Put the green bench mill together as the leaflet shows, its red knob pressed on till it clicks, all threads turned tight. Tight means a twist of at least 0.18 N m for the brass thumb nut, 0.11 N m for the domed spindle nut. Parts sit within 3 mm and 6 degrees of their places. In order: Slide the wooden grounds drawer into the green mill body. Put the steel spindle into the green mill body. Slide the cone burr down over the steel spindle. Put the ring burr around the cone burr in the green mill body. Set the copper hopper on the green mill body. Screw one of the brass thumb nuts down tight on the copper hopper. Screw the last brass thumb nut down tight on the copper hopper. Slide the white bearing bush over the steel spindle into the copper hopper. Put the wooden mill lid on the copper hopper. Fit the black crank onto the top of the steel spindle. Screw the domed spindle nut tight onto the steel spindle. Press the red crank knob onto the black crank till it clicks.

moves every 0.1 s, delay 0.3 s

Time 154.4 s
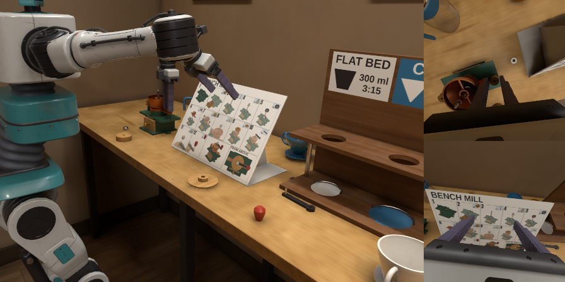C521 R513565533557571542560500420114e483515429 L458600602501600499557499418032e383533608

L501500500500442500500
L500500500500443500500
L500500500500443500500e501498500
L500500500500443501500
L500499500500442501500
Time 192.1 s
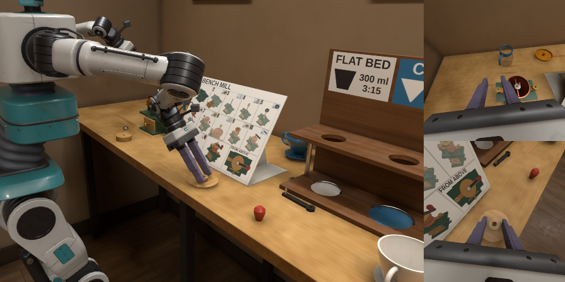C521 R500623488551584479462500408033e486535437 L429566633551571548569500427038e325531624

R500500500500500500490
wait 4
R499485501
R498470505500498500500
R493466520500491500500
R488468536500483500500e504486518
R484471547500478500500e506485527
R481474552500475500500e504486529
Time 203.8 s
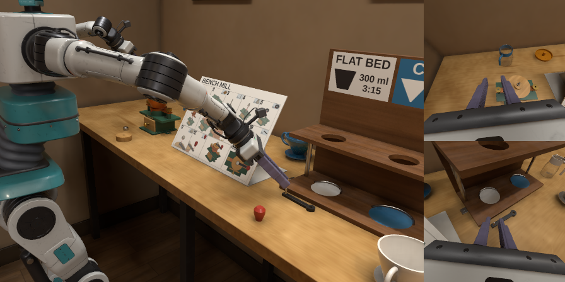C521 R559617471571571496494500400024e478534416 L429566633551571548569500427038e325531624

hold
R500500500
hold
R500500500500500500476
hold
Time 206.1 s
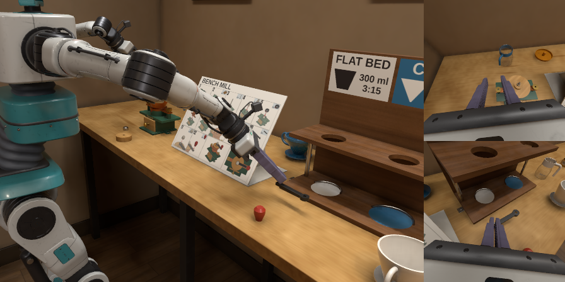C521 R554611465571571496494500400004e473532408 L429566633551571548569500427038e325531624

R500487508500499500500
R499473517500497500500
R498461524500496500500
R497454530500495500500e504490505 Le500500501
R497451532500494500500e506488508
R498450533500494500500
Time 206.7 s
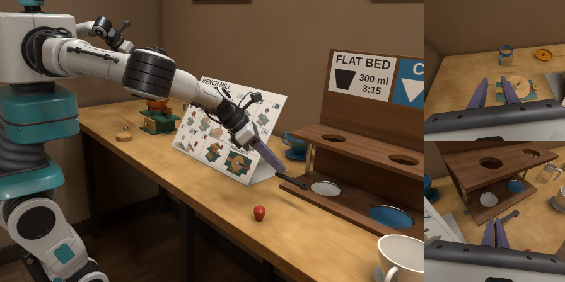C521 R554603470571571498497500400004e473531408 L429566633551571549569500427038e325531624

R497451532500494500500
R497452533500493500500
R495453536500492500500
R494454539500492500500
R491457542500491499500e510483524
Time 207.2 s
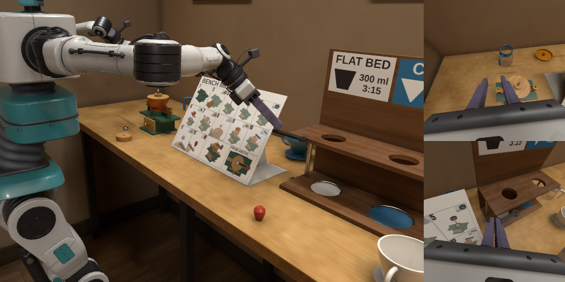C521 R552576488570571506508500400004e477526413 L429566633551571549569500427038e325531624

R488461544500489499500e508481523
R485465547500487500500
R484469550500486500500
R481474551500486500500
R478476552501485500500
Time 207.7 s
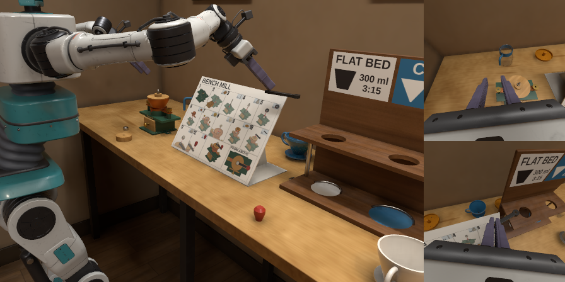C521 R547552510568571519527500404004e482517425 L429565633551571549569500427038e325531624

R474479552501483499500
R470483552500482499500e502490524
R467487551500481500500e501490524
R464490550500480500500e501494524
R460494548501479500500e501497522
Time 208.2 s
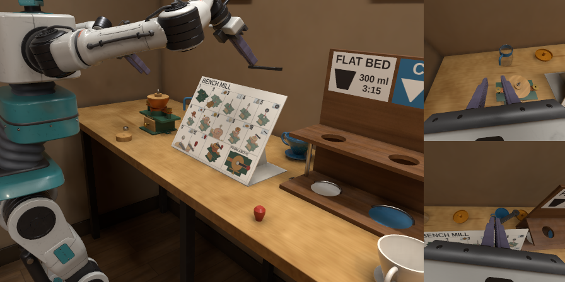C521 R535539539560571538554500416004e485511440 L429566633551571549569500427038e325531624

R457498546501479500500e500498521
R455502544500479500500
R453505541500478500500
R451508538501477500500
R449512534501477500500
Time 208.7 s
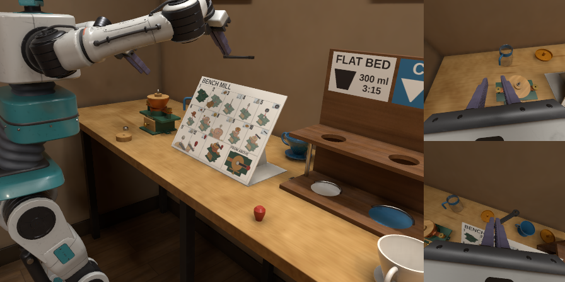C521 R513535566541571557582499442004e486507453 L429566633551571549569500427038e325531624

R448517530500477500500
R447521526500477500500
R446524521500478501500e500513515
R446528516500478501500e500515514
R447530513500478500500e499517516
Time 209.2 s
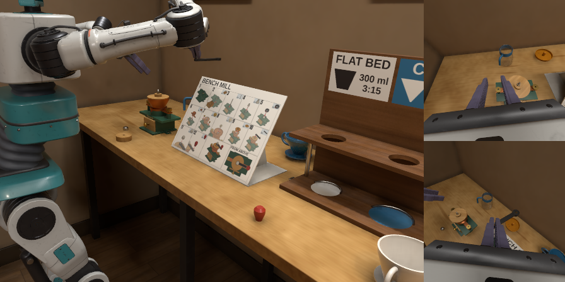C521 R485542585513571569598499482004e486511465 L429565633551571549569500427038e325531624

R447530512500478500500
R447530512500479500500
R448529511500479500500
R453528509500481500500
R461526508500484500500
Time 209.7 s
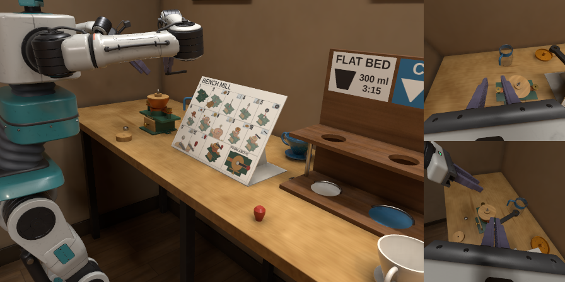C521 R455558594483571568597499525004e485520475 L429566633551571549569500427038e325531624

R477525505500490500500
R492522501
R499513500
hold
R500500500500500500500
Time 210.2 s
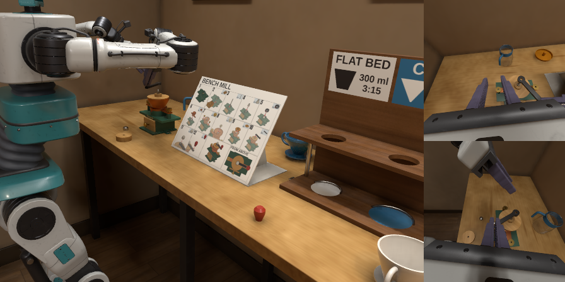C521 R435573598465571561586499551004e482531486 L429566633551571548569500427038e325531624

hold
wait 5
R501501499
R501503499
R501504499
R500505500
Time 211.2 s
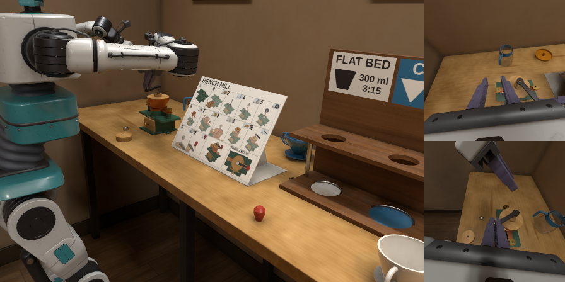C521 R435575598465571561586500550004e482532486 L429566633551571548569500427038e325531624

R500506500
R500506500
R500505500
R500504500
hold
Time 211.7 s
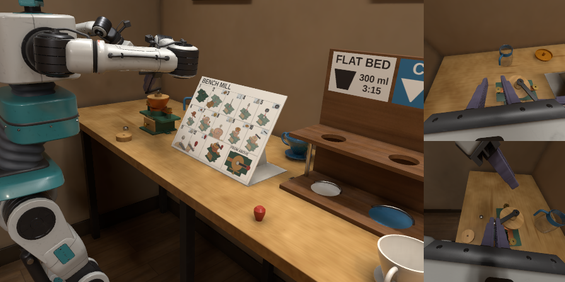C521 R436577598465571561586500550004e482534485 L429566633551571548569500427038e325531624

R500503500
R500504500
R500506499
R500507499
hold
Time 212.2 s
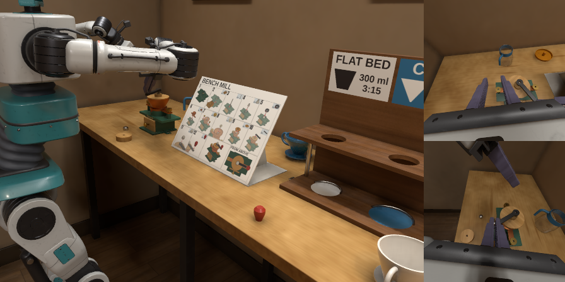C521 R436579598465571562586499550004e482535485 L429565633551571549569500427038e325531624

hold
hold
hold
hold
hold
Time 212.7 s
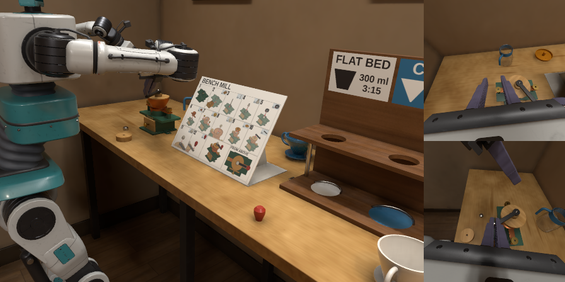C521 R436581598465571561586500551004e482536485 L429566633551571548569500427038e325531624

R500500501498500500500
R500500501496499499500
R502500500497496499500
R504501499499495500500
R498501501500503500500
R493501503500511500500
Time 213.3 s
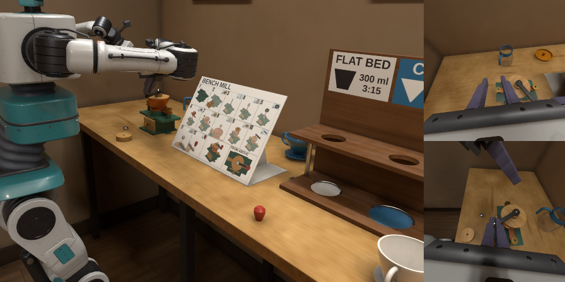C521 R436581598465573558586501551004e481535487 L429565633551571549569500427038e325531624

R495500502499506500500e500491501
R501500499500497500500e500496501
R504500498500495501500e500502500
hold
hold
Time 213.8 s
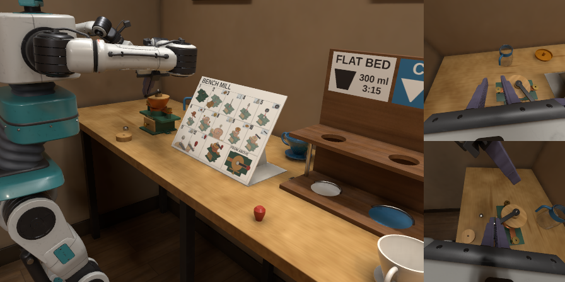C521 R435581599468574559588501547004e481533488 L429565633551571549569500427038e325531624

hold
hold
hold
R503500499
R507500498
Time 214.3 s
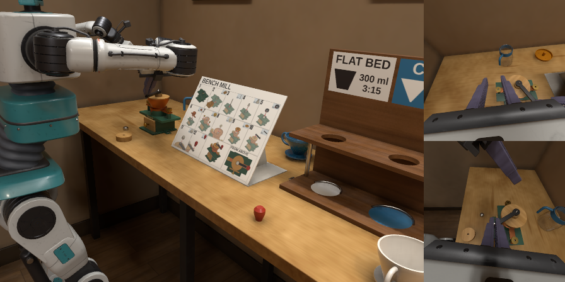C521 R436581598465574558586502551004e481533487 L429566633551571548569500427038e325531624

R512500497
R515500497
R517500499
R518500500
R519501501
R519501503
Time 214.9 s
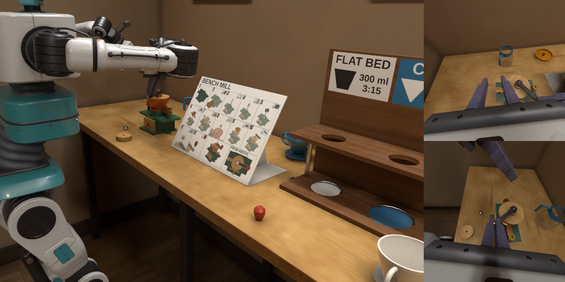C521 R440581597464574558586502551004e482534485 L429565633551571548569500427038e324531624

R519500505
R518500507
R516500508
R513500508
R510500507
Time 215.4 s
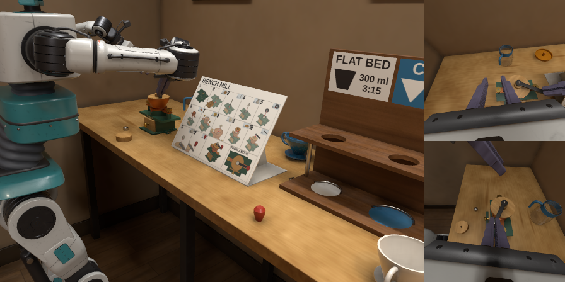C521 R450581598464574557586502551004e482535485 L429565633551571549569500427038e324531624

R508500506
R505500505
R503500503
R502500502
hold
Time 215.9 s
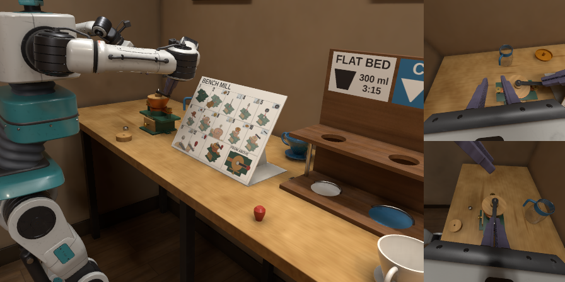C521 R457581601464574557586502551005e481536488 L429565633551571549569500427038e325531624

R500500500
hold
hold
R500500499
hold
R500500498
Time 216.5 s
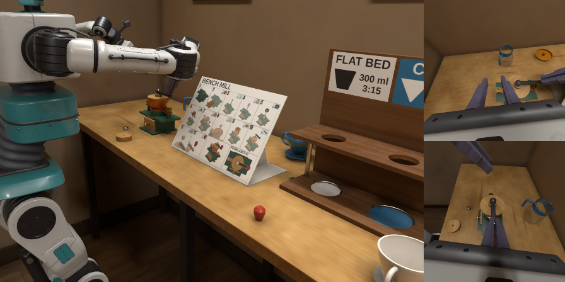C521 R458581602465574558586502551004e480536488 L429566633551571548569500427038e325531624

hold
hold
R500500500
hold
hold
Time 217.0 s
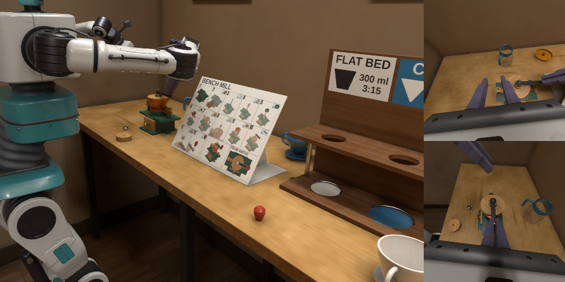C521 R458581602465574558586502551004e481536488 L429566633551571548569500427038e325531624

hold
L494512493498501502509
L487525486497502503500
L481536481496502505500
L477543477495503506500
L476546475494503506500
L475547474494503507500
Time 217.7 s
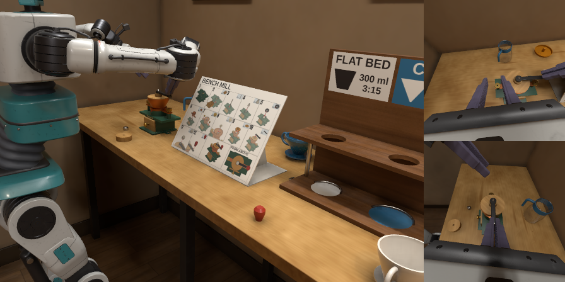C521 R458581602465574558586502551004e481536488 L426571630550573546568500426038e322532624

L476547474494504507500
L476546475494503507500e491507497
L479542478495503506500
L483537483496502505500
L493530492497501504500
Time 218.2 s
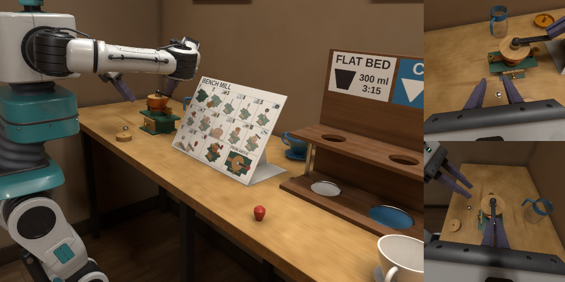C521 R458581602465574558586502551004e481536488 L413596616543583535563500422047e315538622

L502522500
L503512502
hold
hold
hold
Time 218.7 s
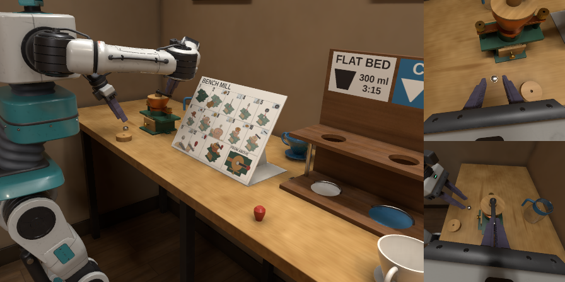C521 R458581602465574558586502551004e481536488 L407615609537588529561500420047e314543621

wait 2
L503510503
L505520506
L506523506
L505519505
L503511502
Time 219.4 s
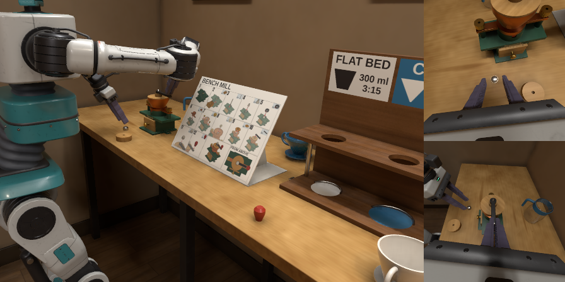C521 R458581602465574558586502551004e481536488 L408617610537588529561500421047e315544621

hold
L500500500
hold
L500500500500500500460
L500500500500500500460
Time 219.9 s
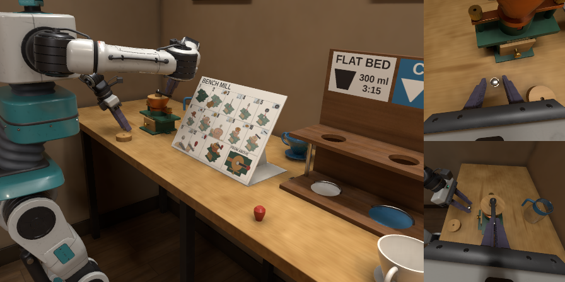C521 R458581602465574558586502551004e481536488 L410625612537588529561500420047e317547621

L500500500500500500460
L500500500500500500460
L500500500500500500476
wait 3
L501486500
L502471501e498487503
L508459501500502500500e502481505
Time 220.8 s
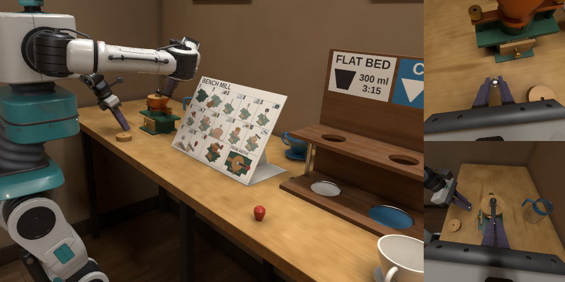C521 R458581602465574558586502551004e481536488 L410625612537588529561500420023e317547621

L514452501500504500500
L520449502500505500500
L524449502500506500500
L526450503500507500500
L527452503500507500500
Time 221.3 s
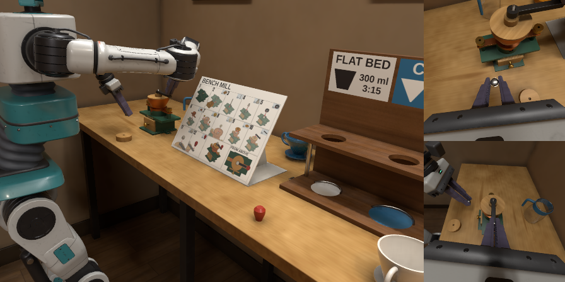C521 R458581602465574558586502551004e481536488 L414606613539588527557500418023e318540622

L532455503500506500500
L536460504500506500500
L535472504500505500500e531487501
L529484503500504499500
L516501502
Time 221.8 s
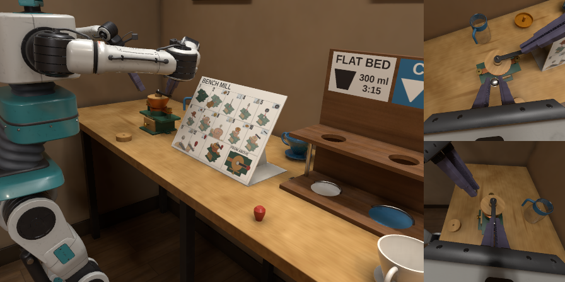C521 R458581602465574558586502551004e481536488 L430579614541588522547500412023e331533625

L505513501501501499500
L501512500
L500504500500500500500
hold
hold
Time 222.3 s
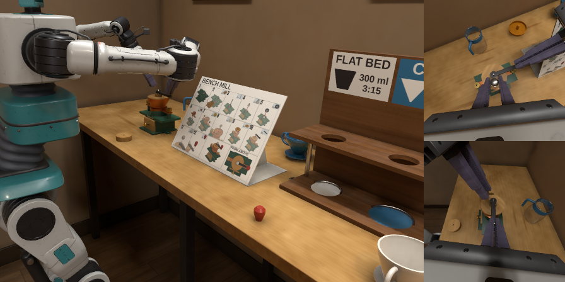C521 R458581602465574558586502551004e481536488 L440577615543588520542500409023e341530624

hold
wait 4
L506502503e504496499
L513503507
L515503508
L512503507
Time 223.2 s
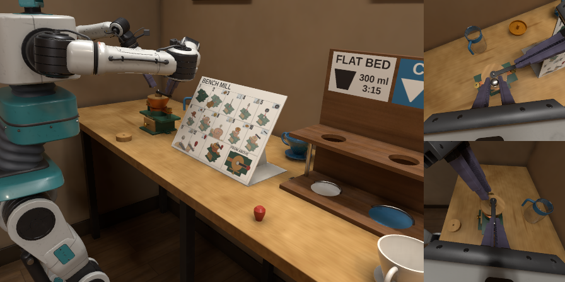C521 R458581602465574558586502551004e481536488 L440577615543588520542500409023e341531624

L507500504
hold
hold
hold
hold
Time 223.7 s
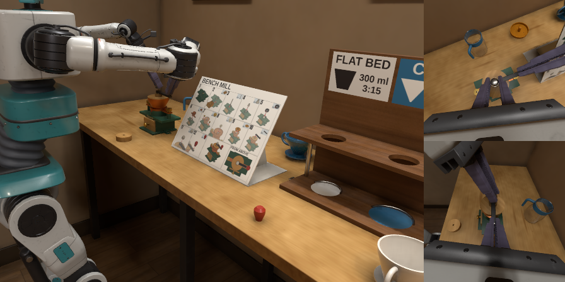C521 R458581602465574558586502551004e481535488 L446578618542588520542500409023e346530624

L500502500
L500505500
L500506500
L500505500
L500504500
hold
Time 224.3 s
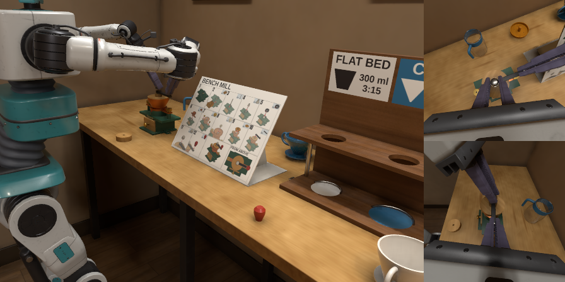C521 R458581602465574558586502551004e481535488 L446580618543588520542500409023e346531624

hold
L500501500
L500500500500500500513
hold
hold
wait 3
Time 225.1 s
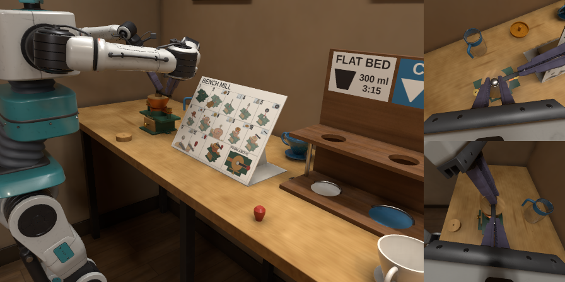C521 R458581602465574558586502551004e481535488 L446580618543588520542500409023e346531624

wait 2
L495487498
L491476496500498501497
L492476497498491505500
L494484499494484509500
L498492500492478512500
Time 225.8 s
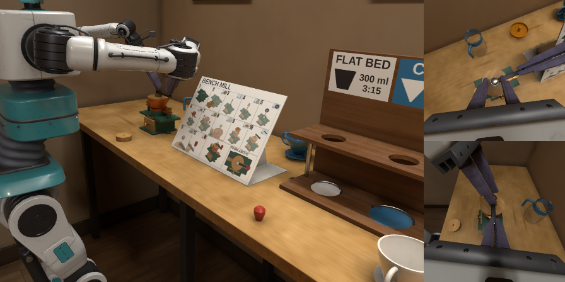C521 R458581602465574558586502551004e481535488 L445577618543588520542500409036e345530624

L501498501490475512500
L502501501489475511500
L502501501488474511500
L503501500487474510500
L504502499487476507500
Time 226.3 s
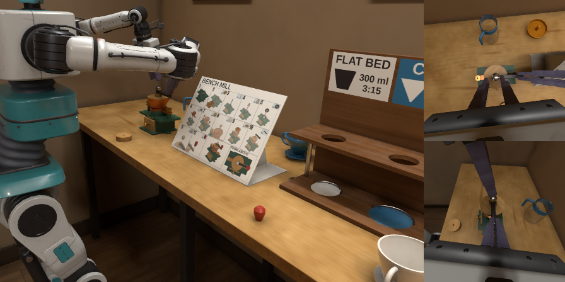C521 R458581602465574558586502551004e481535488 L443571617518597518572499431033e358524621

L502508499492484504500
L501513500496492502500
L501509500
L501503500
hold
